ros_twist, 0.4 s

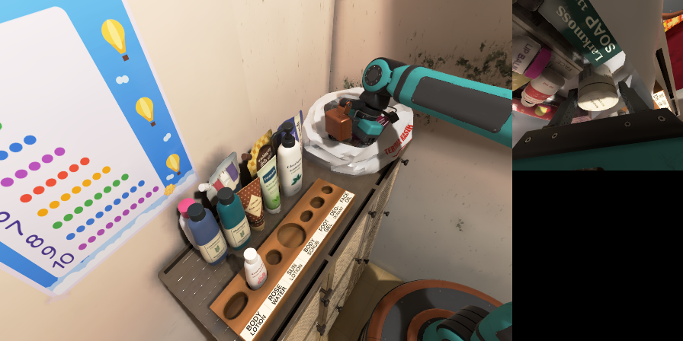R 542 -119 51, 20 37 -91, -88 47 0, 74. Camera 306 447 601, 52 -48 -71, -76 -64 -13

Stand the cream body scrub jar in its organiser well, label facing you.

twist: {linear: {x: 0.000, y: -0.005, z: 0.015}, angular: {x: 0.00, y: 0.00, z: 0.00}}
gripper: {position: 0.054}
